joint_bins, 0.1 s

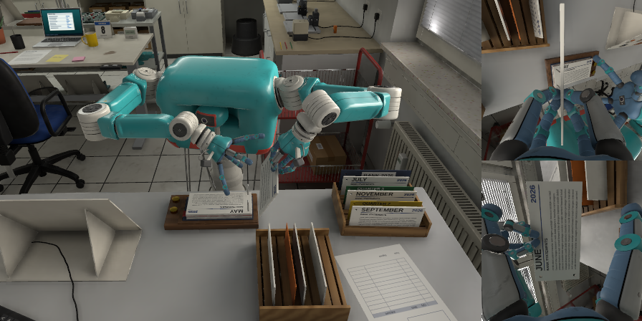R joints 93 28 -68 100 -97 35 56, 415 175 982, 8 86 -50, -74 -29 -61, 126, tips 0 -95 108, 95 0 109, 0 95 109, -95 0 109. L joints 81 81 -53 106 -55 84 10, 431 257 999, -3 -47 -88, 80 -54 26, 4, tips 0 9 122, 8 0 122, 0 -8 123, -10 0 122. Torso joints 322. Base. Camera 1230 325 1583, -80 -17 -57, -19 98 -2

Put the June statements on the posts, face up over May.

128 119 126 119 126 126 127 255 128 128 128 128 128 128 128 128 128 128 128 128 127 127 130 130 129 128 118 0 128 128 128 128 128 128 128 128 128 128 128 128 128 128 128 128
